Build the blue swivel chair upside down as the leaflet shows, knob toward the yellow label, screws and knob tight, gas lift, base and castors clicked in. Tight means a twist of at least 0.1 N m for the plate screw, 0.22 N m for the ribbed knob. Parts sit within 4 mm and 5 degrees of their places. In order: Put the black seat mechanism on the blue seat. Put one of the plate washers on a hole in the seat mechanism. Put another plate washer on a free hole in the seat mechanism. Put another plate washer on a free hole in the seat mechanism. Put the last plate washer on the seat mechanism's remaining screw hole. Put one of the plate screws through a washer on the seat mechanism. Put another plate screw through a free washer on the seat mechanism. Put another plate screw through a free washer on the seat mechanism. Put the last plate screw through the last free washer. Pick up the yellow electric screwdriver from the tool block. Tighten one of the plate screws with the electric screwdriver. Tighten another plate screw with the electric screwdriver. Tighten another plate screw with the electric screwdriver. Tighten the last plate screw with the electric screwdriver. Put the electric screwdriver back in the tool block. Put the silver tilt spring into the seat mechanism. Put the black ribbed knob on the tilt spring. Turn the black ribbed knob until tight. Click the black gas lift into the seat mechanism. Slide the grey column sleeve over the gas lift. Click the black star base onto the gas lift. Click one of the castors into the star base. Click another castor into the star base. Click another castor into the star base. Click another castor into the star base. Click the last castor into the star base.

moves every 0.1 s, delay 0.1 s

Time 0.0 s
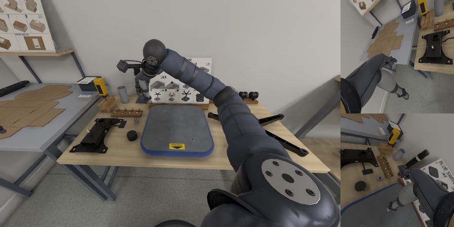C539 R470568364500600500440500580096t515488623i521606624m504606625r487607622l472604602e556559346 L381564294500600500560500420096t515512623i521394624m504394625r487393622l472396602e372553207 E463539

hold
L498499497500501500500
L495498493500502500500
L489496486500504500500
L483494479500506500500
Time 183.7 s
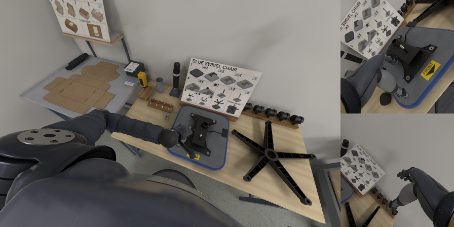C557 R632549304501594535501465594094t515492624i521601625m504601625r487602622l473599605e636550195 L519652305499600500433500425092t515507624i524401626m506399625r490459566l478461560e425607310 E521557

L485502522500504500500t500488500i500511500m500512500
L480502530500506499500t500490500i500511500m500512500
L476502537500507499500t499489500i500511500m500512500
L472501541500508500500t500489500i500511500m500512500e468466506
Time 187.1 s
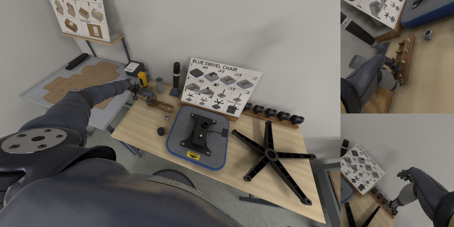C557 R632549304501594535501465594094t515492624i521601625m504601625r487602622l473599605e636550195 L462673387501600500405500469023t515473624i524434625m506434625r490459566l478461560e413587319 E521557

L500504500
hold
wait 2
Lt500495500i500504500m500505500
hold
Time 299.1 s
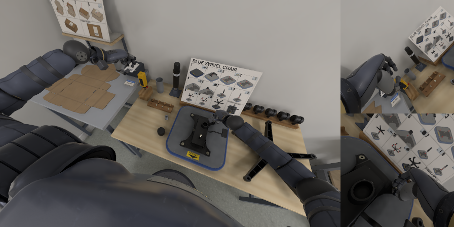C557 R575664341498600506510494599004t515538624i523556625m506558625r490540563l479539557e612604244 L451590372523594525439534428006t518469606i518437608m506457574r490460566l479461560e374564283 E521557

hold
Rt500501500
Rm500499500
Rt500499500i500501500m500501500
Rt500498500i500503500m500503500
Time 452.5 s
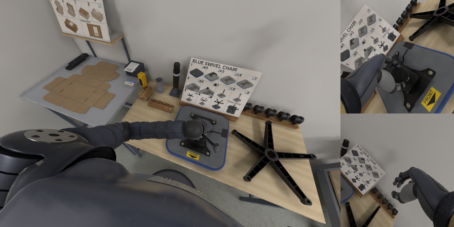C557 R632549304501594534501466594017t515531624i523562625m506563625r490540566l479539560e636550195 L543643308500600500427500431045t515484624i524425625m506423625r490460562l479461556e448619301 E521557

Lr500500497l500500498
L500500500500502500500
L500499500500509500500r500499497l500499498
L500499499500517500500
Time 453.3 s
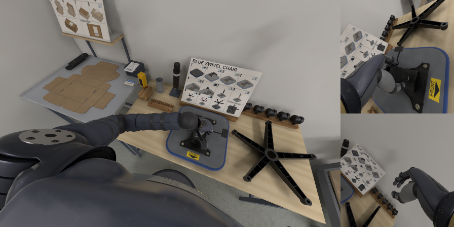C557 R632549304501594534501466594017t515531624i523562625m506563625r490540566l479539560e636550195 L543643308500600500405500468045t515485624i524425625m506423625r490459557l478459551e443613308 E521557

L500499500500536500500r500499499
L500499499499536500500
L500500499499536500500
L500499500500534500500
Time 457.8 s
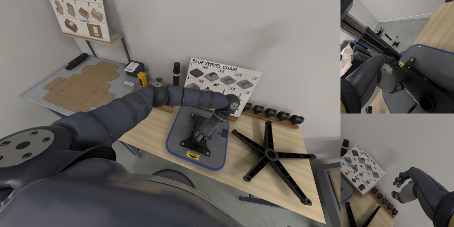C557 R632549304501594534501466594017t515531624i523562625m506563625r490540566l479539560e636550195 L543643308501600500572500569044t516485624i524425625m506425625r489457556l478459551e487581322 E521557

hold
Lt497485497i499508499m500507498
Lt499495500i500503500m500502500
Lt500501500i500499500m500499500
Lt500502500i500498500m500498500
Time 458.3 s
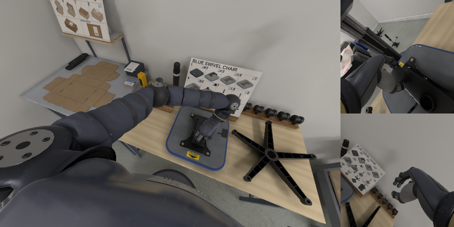C557 R632549304501594534501466594017t515531624i523562625m506563625r490540566l479539560e636550195 L543643308501600499573500569046t517485624i524424626m506424626r489457556l478459551e488581321 E521557

Lt500503500i500497500m500497500
Lt500504500i500496500m500496500
Lt499508500i499490500m500490500r500502503l500501504
Lt499506500r501503504l500501503
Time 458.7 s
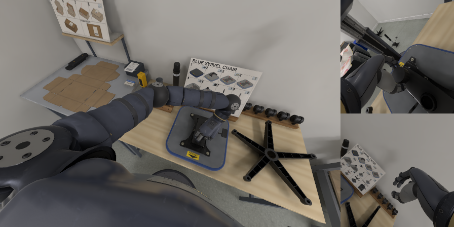C557 R632549304501594534501466594017t515531624i523562625m506563625r490540566l479539560e636550195 L543643308501600499573500568054t517489624i525420626m506420625r489457556l478459551e488581322 E521557

Lt499503500r500502506l501502505
Li500499500l501500503
Lt499500500r500500503l500500503
Lr500500502l500500503
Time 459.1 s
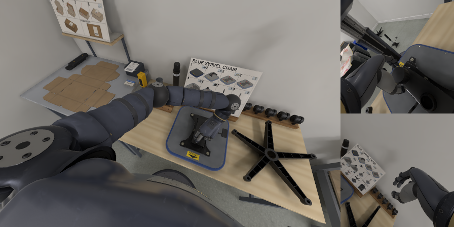C557 R632549304501594534501466594017t515531624i523562625m506563625r490540566l479539560e636550195 L543643308501600500573500568066t516494624i524413626m506412625r490460563l478460556e488581322 E521557

Lr500500502l500500502
Lr500500502
Lr500500502l501500501
L500500500500499500500
L500500500500493500500
L500500500500485500500l500501501
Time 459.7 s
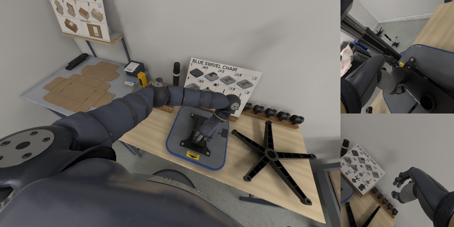C557 R632549304501594534501466594017t515531624i523562625m506563625r490540566l479539560e636550195 L543643308501600500573500569066t515494624i524413626m506412625r490460566l479460559e488581322 E521557

L499500500500477500500
L499500500500471500500e480504508
L499500501500468500500
L500500501500467500500
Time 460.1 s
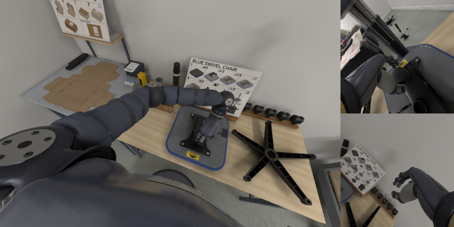C557 R632549304501594534501466594017t515531624i523562625m506563625r490540566l479539560e636550195 L543643308500600500547500588066t515494624i524413626m506412625r490460566l478461560e482583324 E521557

L500500500500467500500
L500500500500467500500
L499500500500467499500
L499500500499467499500
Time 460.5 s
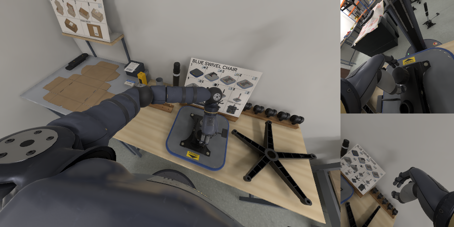C557 R632549304501594534501466594017t515531624i523562625m506563625r490540566l479539560e636550195 L543643308500600501499499600066t515494624i524413626m506412625r490460566l478461560e470587326 E521557

L499499500499467500500e468506502
L500500500500467500500
L500500499500467500500
L500500499500468499500
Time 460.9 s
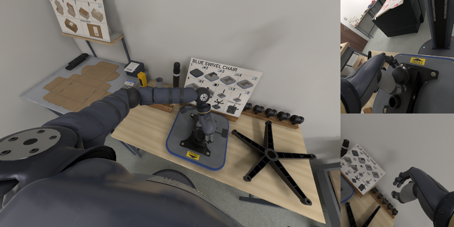C557 R632549304501594534501466594017t515531624i523562625m506563625r490540566l479539560e636550195 L543643308500600500451500587066t515494624i524413626m506412625r490460566l478461560e457591327 E521557

L499500500500474499500
L499500500500482500500
L500499500500490500500
hold
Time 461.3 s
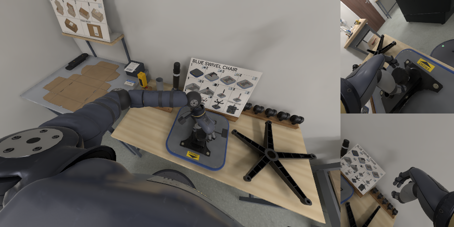C557 R632549304501594534501466594017t515531624i523562625m506563625r490540566l479539560e636550195 L543643308500600500422500562066t515494624i524413626m506412625r490460566l478461560e447593326 E521557

hold
hold
Lt500496500i500504500m500504500
Lt500495500m500505500
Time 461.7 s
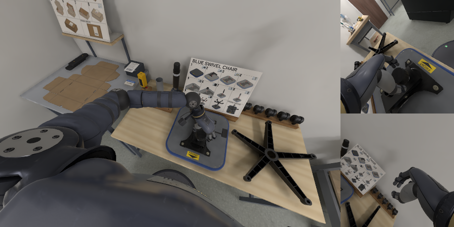C557 R632549304501594534501466594017t515531624i523562625m506563625r490540566l479539560e636550195 L543643308500600500420500560066t515494624i524413626m506413625r490460566l478461560e447593325 E521557

Li500504500m500505500
Lt500496500i500504500m500505500
Lt500496500i500505500m500505500
Lt500496500i500505500m500505500
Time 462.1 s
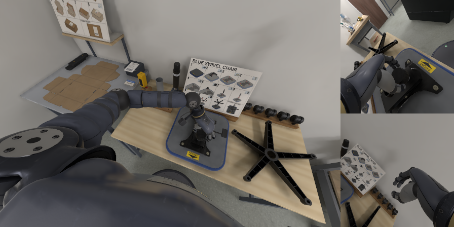C557 R632549304501594534501466594017t515531624i523562625m506563625r490540566l479539560e636550195 L543643308500600500420500560054t515489624i524419626m506419625r490460566l478461560e447593325 E521557

Lt500501500i500505500m500505500
Li500505500m500505500
Li500505500m500501500
Lt500498500i500501500m500501500
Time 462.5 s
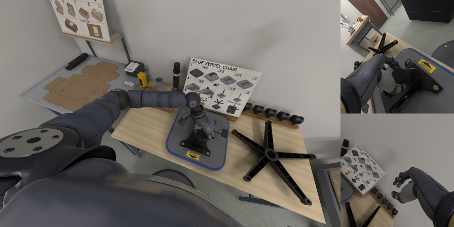C557 R632549304501594534501466594017t515531624i523562625m506563625r490540566l479539560e636550195 L543643308500600500420500560050t515489625i524425626m506424626r490460566l478461560e447593325 E521557

Lt500490499i499504499m500504498r500500499l501500498
Lt501482498i499507498m500508497r500500497l501500497
L500500500t501479497i499510498m500510497
Li499510498r500500497l501500497
Lt501479497i499511498m500511498r500500497
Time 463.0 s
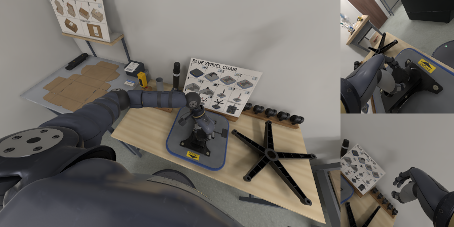C557 R632549304501594534501466594017t515531624i523562625m506563625r490540566l479539560e636550195 L543643308500600500420500560046t515487624i524426625m506425625r490460563l479461557e447593325 E521557

Li499511498l501499497
Lr500500497
L500500500499501500500l500500498
L499500500499508500500r500499497l500500498
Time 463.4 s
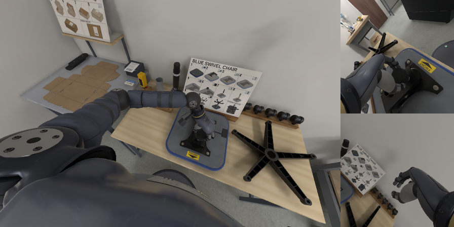C557 R632549304501594534501466594017t515531624i523562625m506563625r490540566l479539560e636550195 L543643308500600500420500560045t515487624i524426625m507426625r490460560l479460554e447593325 E521557

L499500500500515500500
L499500499500518500500e513494504
L499500499500518500500r500499498l500499499
L499500499500512500500
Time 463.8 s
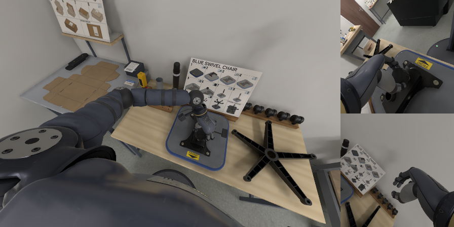C557 R632549304501594534501466594017t515531624i523562625m506563625r490540566l479539560e636550195 L543643308500600500434500575045t518487625i523426625m506427625r490459558l479460552e450591326 E521557

Lt497479496r500499499l500499499
hold
Lt495479496r499498499l500499499
hold
hold
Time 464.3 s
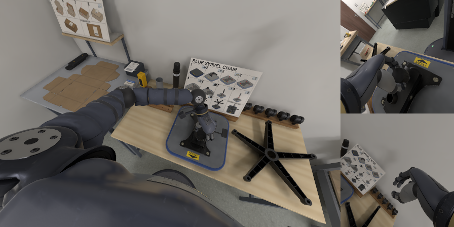C557 R632549304501594534501466594017t515531624i523562625m506563625r490540566l479539560e636550195 L543643308500600500439500579045t518486624i523426625m506427625r490458556l478459551e453591327 E521557

L499500499500508500500
L499500500500516500500
L499500500500519500500t495479496
L499500499500518500500
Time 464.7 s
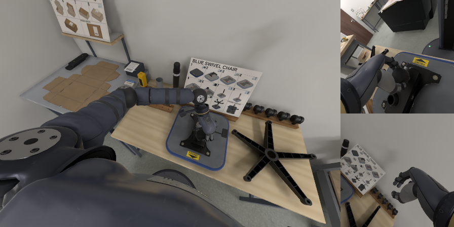C557 R632549304501594534501466594017t515531624i523562625m506563625r490540566l479539560e636550195 L543643308500600500448500585044t517486624i523426625m506427625r490457556l478458551e455590327 E521557

L498499499500512500500
Lt493480496
hold
hold
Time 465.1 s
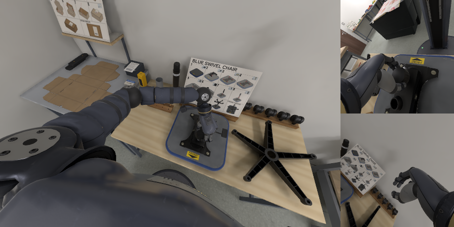C557 R632549304501594534501466594017t515531624i523562625m506563625r490540566l479539560e636550195 L543643308501600500463500593044t518486624i523426625m505427625r490457556l478458551e459590327 E521557

Lt496490499i500506499m501504499
Lt501500500i500500501m500501500
Lt500501500i500498500m500498500
Lt500502500i500497500m500497500
L499500500t499503500i500496500m500496500
Lt499507500i500492500m501490500r500501502l500501501
